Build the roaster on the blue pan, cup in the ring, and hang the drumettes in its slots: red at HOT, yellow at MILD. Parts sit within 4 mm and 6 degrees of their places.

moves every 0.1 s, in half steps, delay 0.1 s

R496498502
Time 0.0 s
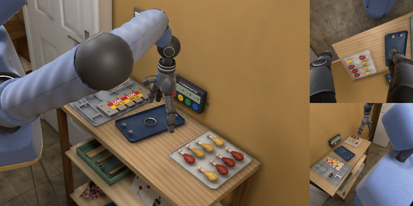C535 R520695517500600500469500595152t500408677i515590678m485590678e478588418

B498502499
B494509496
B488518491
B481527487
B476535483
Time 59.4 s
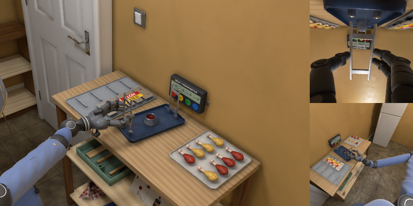C535 R484742575583505555445499583062t500458676i515541678m485542678e396709421

R498498503
R498502503e503498502
R498506503500502500500
R499508502
R497508500
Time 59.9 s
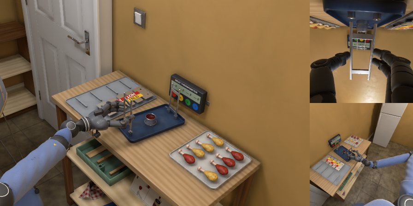C535 R484744575584505554446499584062t500458676i515541678m485542678e397710422

R497508500
R498508503
R499508502
R499508502
R497508500
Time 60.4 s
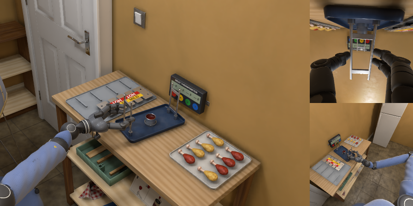C535 R484747575584505555445499584062t500458676i515542678m485542678e397712422

R499508502
R499508502498500499500
R499508502
R497508500
R497508500
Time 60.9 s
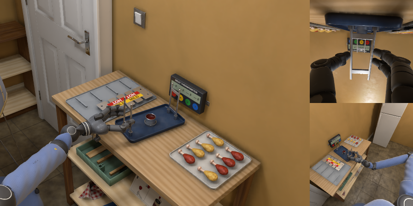C535 R483750575584505555445499584062t500458676i515542678m485542678e397713423

R499508502
R499508502
R497496500
hold
hold
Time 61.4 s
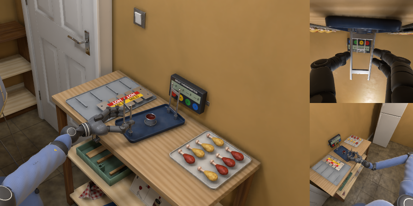C535 R483751575584505555445499584062t500458676i515542678m485542678e397714423

hold
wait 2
R500496500t500514497i500489498m500489498
Rt500501500i500499500m500499500
R499494502t500499500i500501500m500501500
Rt500497500i500502500m500502500
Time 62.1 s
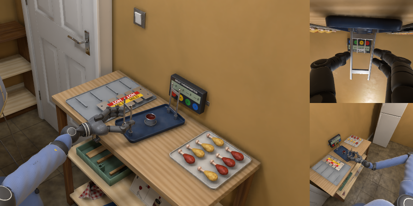C535 R484750575584505555445499584065t500457676i515543678m485543678e397714423

R499494502t500496500i500503500m500503500
R496494502t500493500i500507500m500507500
R490494497t500493500i500508500
R480490493498498499500t500496500i500504500m500503500
R468480487491492496500t500491500i500509500m500509500
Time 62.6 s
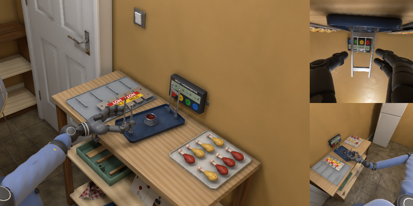C535 R482749574583505555445500584079t500449676i515551678m485550678e395713421

R454466484484484491500t500483500i500516500m500517500
R447452489478474486500t500482500i500517500m500518500
R444444496471466482500
R446444510468460479500e428432456
R449450523465458480500
